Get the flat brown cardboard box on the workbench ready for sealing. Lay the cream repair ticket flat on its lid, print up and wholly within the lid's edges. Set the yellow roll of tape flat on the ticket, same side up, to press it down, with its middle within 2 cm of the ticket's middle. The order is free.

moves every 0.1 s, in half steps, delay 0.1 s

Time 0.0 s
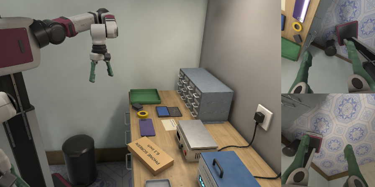C524 R424601318500600500435500424100e381564357 L454581471500600500435500424100e451514528

hold
R500506500 L500506500e500506500
R500520500e500520500 L500520500e500520500
R500534500e500534500 L500534500e500534500
R500538500e500540500 L500538500e500538500
R500532500e500534500 L499532498e500532500
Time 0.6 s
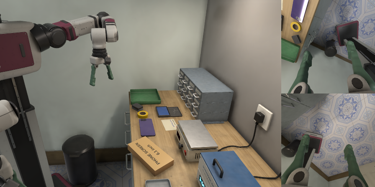C524 R424606318500600500435500424100e381569357 L454587471500600500435500424100e451518528

R500518500e500520500 L499518498e500520500
hold
hold
hold
hold
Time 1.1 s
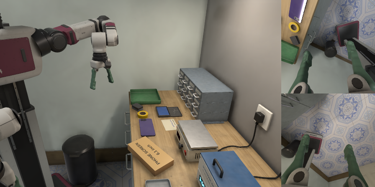C524 R424610318500600500435500424100e382573357 L454590470500600500435500424100e451523528

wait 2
L498502494496496501500
L496504482491492503500
L494504470485486505500
L493506460477482508500
L490506451472476511500
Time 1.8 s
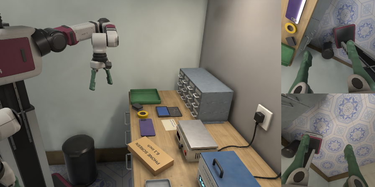C524 R424610318500600500435500424100e382573357 L453591467498600493440493421100e451527529

L488502439467470515500
L488496426460464518500
L492490418457458523500
L494480413453452530500
L499470410447448537500
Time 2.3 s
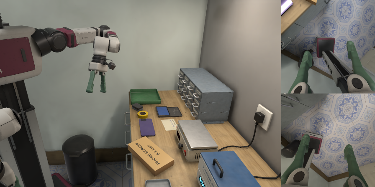C524 R424610318500600500435500424100e382573357 L450591449490591459470458414100e450538531

L506458410443444544500
L515444413441442551500
L527434422437440559500
L541426434434438566500
L555420450429438577500
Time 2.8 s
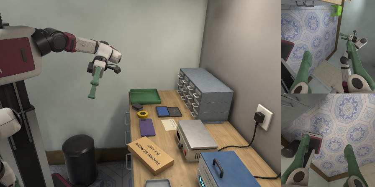C524 R424610318500600500435500424100e382573357 L453578425492551414539422450100e446559530

L570418470425440584500
L585426495422442587500
L595438519415444592500
L601456542409448594500
L598476560407450588500e432584441
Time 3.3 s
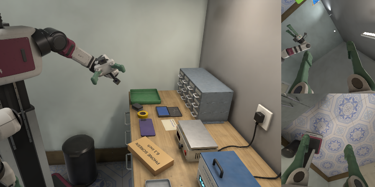C524 R424610318500600500435500424100e382573357 L474557420531489405592478532100e434583523

L587494572411452574500e433574432
L568500572420450552500e437570418
L546500567433448533500e440562404
L525498563444446523500
L514508567449442523500
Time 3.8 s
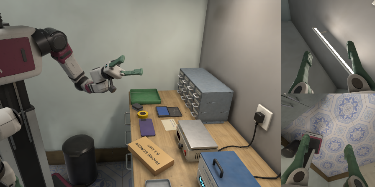C524 R424610318500600500435500424100e382573357 L495554437580463453558565549100e417602503

L516534575444442534500
L524570578435448545500
L525600576432454550500
L518616566434458549500
L504624551439458550500
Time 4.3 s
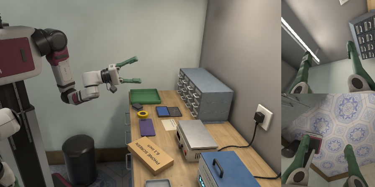C524 R424610318500600500435500424100e382573357 L501568457598489514508598519100e408608479

L487624538443458551500
L470618525451456548500
L456610515456456546500
L449598504463460546500
L444586489470466548500
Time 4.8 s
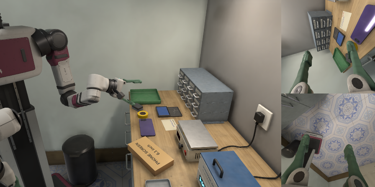C524 R424610318500600500435500424100e382573357 L496601466579546542469588463100e411608471

L444574464473484553500
L459552434477514552500
L484526415482540542500
L500504411484554527500
L506492418486558515500
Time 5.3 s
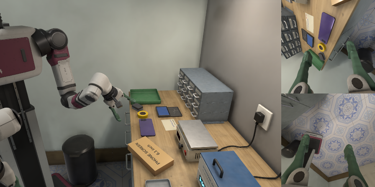C524 R424610318500600500435500424100e382573357 L484618453548583529435556449100e415606462

L508488430487552506500
L508484441490544501500
L504484450491538499500
L501486460493530498500
L501490470495522497500
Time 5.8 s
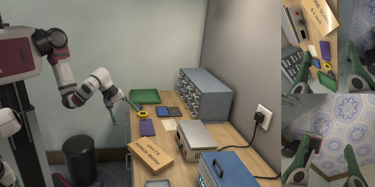C524 R424610318500600500435500424100e382573357 L486615434548588498414547479100e418604458

L502494480497514497500
L501496491497506499500
hold
L501500502500500500500
hold
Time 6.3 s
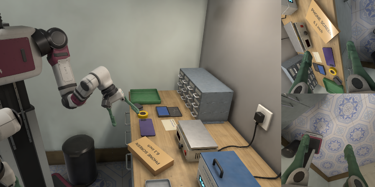C524 R424610318500600500435500424100e382573357 L486613429548587490413547489100e418603457

hold
L498512501501500504460
L498524501504500507460
L499530503505500509460
L498530501505500509500
L498528501505500509460
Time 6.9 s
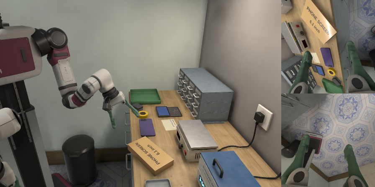C524 R424610318500600500435500424100e382573357 L486618430544589492411544490098e419604458

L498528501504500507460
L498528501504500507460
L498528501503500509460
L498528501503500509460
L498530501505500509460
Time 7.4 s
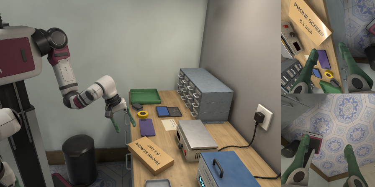C524 R424610318500600500435500424100e382573357 L486626430537593496407537492056e420604459

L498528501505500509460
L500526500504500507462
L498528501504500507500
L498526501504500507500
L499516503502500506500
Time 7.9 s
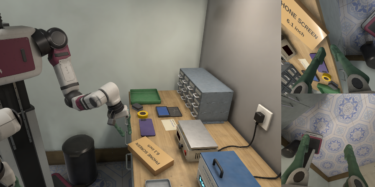C524 R424610318500600500435500424100e382573357 L485634430530596501405530493011e421603459

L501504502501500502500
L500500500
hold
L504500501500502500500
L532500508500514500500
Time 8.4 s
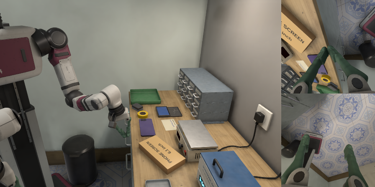C524 R424610318500600500435500424100e382573357 L485636430527596502404527493000e422603459

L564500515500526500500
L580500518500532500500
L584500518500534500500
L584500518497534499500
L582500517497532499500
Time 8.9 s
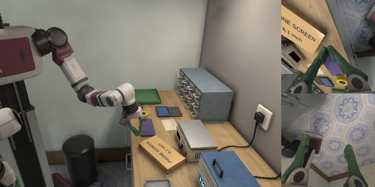C524 R424610318500600500435500424100e381573357 L502636434527596496405527516000e437599467

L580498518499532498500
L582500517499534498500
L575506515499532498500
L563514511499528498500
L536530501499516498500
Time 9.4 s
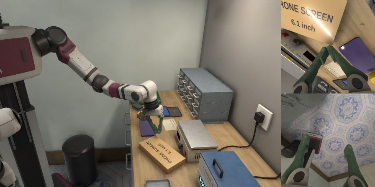C524 R424610318500600500435500424100e381573357 L524637438524596487414527544000e454586469

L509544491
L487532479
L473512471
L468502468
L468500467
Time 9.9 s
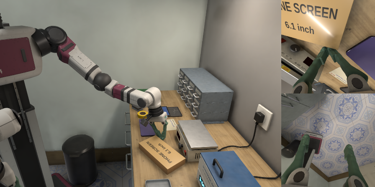C524 R424610318500600500435500424100e382573357 L526644435524596485418528550000e455583463

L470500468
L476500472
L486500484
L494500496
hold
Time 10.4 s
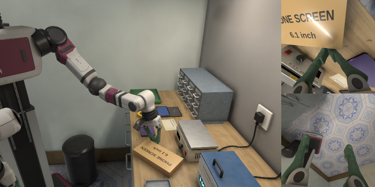C524 R424610318500600500435500424100e382573357 L519644427524596485418528549000e450588461

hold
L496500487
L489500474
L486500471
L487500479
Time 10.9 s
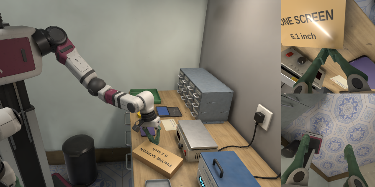C524 R424610318500600500435500424100e382573357 L518645425524596485418528549000e449588459

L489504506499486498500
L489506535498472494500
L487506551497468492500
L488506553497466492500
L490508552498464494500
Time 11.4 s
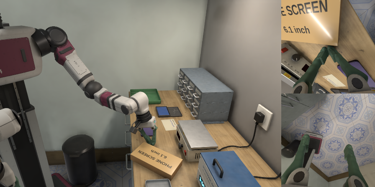C524 R424610318500600500435500424100e382573357 L514646428529595489412531535000e444593463

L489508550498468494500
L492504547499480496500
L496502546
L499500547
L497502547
